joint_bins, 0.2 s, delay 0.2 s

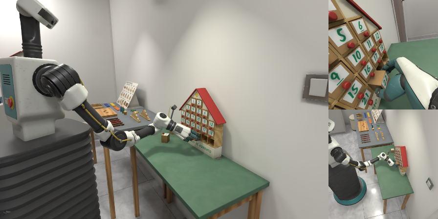R joints 32 5 62 -56 -66 144, 630 -418 93, 76 -31 -58, -38 -93 0, 40, tips 15 19 124, 24 74 125, 6 74 125, -10 43 56, -22 42 51. Torso joints 284. Base. Camera -277 -869 506, 78 58 -24, 59 -81 -2

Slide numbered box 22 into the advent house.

129 128 126 127 129 131 68 128 128 128 128 128 128 128 128 128 128 128 128 128 128 128 128 128 128 128
